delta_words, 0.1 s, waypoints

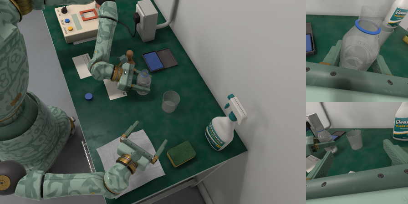R 70 805 324, 54 14 83, 84 0 -55, 110. L 64 864 574, 96 28 -10, -10 -1 -100, 59. Camera 921, 9 87 49, 100 -10 0

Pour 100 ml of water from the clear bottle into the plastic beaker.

R down 1 tipaway 0 L near 1 tipaway 0 close 3
